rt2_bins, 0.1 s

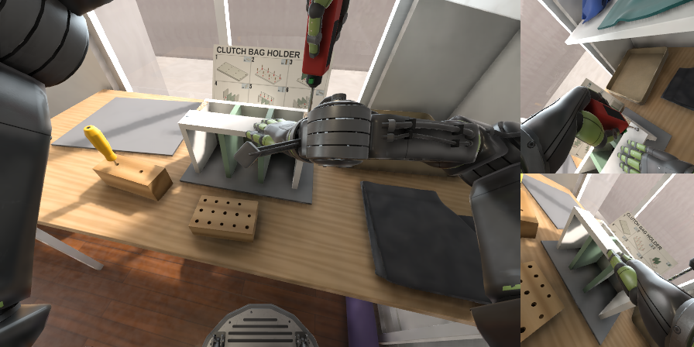R 410 -29 154, 20 6 -98, 93 30 21, 30, tips 56 104 74, 27 144 97, 4 154 101, -18 145 97, -40 123 85. L 486 -104 364, 0 0 -100, -77 64 -1, 35, tips 18 -21 124, 21 -72 125, 4 -70 125, -12 -66 122, -27 -88 110. Base. Head 0 47. Camera 97 0 455, 68 0 -73, 0 -100 0

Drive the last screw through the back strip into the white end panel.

0 128 128 128 128 128 128 215 128 128 128 128 128 128 128 128 128 128 128 129 128 128 128 128 128 128 128 128 128 211 128 128 128 128 128 128 128 128 128 128 128 128 128 128 128 128 128 128 128 128
